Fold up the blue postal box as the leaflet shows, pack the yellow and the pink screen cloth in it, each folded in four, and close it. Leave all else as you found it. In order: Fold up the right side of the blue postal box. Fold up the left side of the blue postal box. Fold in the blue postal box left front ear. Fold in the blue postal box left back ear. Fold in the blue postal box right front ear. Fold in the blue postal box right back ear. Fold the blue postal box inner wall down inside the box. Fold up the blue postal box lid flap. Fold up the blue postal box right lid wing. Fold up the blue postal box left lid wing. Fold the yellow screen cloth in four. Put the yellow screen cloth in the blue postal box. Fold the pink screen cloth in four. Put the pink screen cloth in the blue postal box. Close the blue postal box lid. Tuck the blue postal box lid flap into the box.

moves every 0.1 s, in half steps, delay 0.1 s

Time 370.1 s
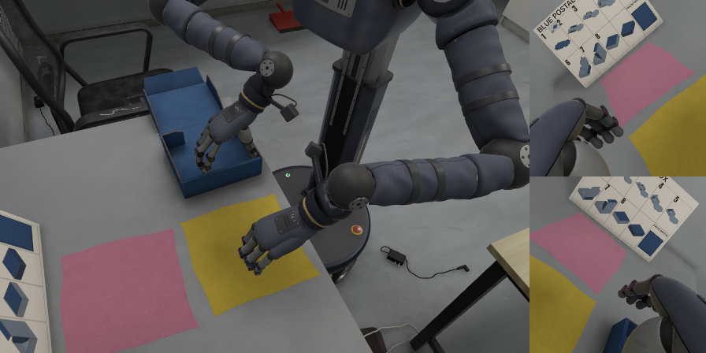C550 R493667395500600494411497454096t515488623i521606624m504606625r488606622l472604602e456615464 L515667341495600504596503529051t514486624i521420625m504420625r487420621l472419609e618627366

R498500506 L496498505
R496500505
hold
hold
hold
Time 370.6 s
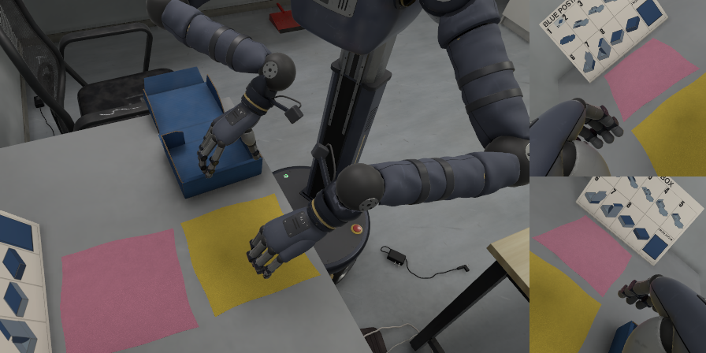C550 R493667395500600494412497453096t515488623i521606624m504606625r488606622l472604602e455615463 L516667341495600504595503530051t515486624i521420625m504420625r487420621l472419609e618627366

hold
R500508500e500508500 L500508500e500508500
R499524502e500524500 L499522502e500524500
R499538502e500538500 L499538502e500538500
R500548500e502546501 L500548500e499544502
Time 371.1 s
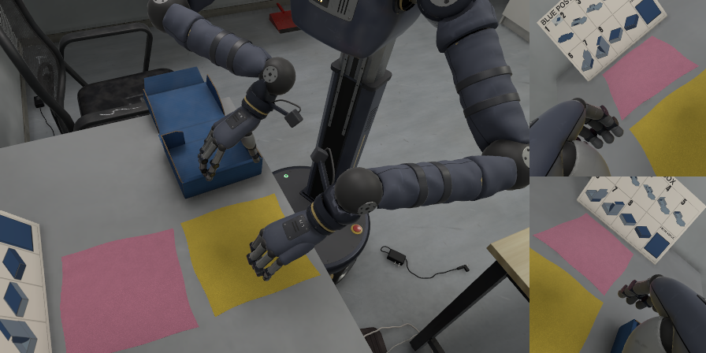C550 R493673395500600494412497453096t515488623i521606624m504606625r488606622l472604602e455620463 L516673341495600504595503530051t515486624i521420625m504420625r487420621l472419609e618631366

R501550498e502546501 L501550498e499544502
R500546500e502544501 L500546500e500542500
R499542502e500542500 L499544502e500542500
R499540502e500540500 L500540500e500542500
R500540500e500540500 L500540500e500540500
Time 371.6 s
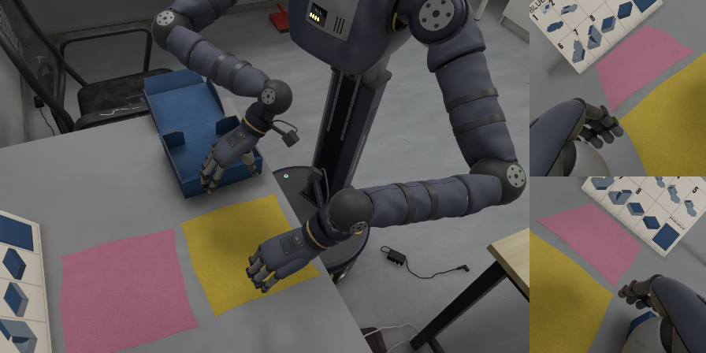C550 R493686395500600494412497453096t515488623i521606624m504606625r488606622l472604602e456632463 L516686341495600504595503530051t514486624i521420625m504420625r487420621l472419609e618643366

R500538500e500540500 L500538500e500540500
R500532500e499536497 L500532500e501538498
R500520500e499528497 L500520500e501530498
hold
hold
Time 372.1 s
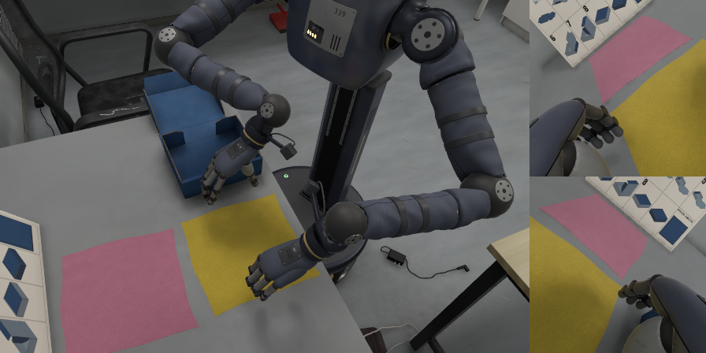C550 R493692395500600494412497453096t515488623i521606624m504606625r488606622l472604602e455640463 L516692341495600504595503530051t515486624i521420625m504420625r487420621l472419609e618652366

hold
hold
hold
R500504500t500506501i500489501m500493500r500494500l500495503 L499504502
R500506500t500511501i500484501m500488500r500488500l500491505 L499506502
R500510500t500512501i500486501m500488500l500491504 L499508502
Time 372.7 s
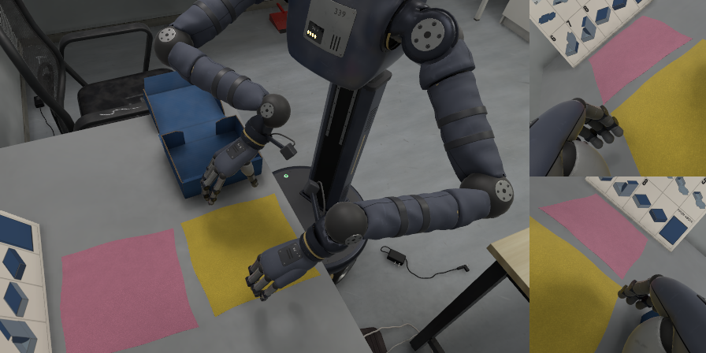C550 R493692395500600494412497453093t515492624i521598625m504602625r488602622l472601604e455641463 L516692341495600504595503530051t515486624i521420625m504420625r487420621l472419609e618652366

R501512498t500513500i500488500m500488500r500490499l501490504 L499512502
R499514497t500512500i500489500m500488500r500490500l501493502 L497516503
R499516497t500512500i500496500m500488500r500489500l500490502 L497516503
R499516497t500505500i500496500m500495500r500494500 L497516503
R499516497t500504500m500496500r500495500l500495500 L497516503
